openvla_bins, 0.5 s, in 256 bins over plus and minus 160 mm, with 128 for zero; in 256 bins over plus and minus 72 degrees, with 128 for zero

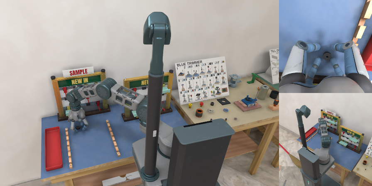R -415 234 1586, -2 83 55, -94 -20 27, 52, tips 0 -36 157, 36 0 158, 0 36 158, -36 0 158. Base. Camera 1096, 2 -83 -55

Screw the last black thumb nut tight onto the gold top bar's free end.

123 126 131 128 128 128 83 128 128 128 128 128 128 128 128 128 128 128 128 128 128 128
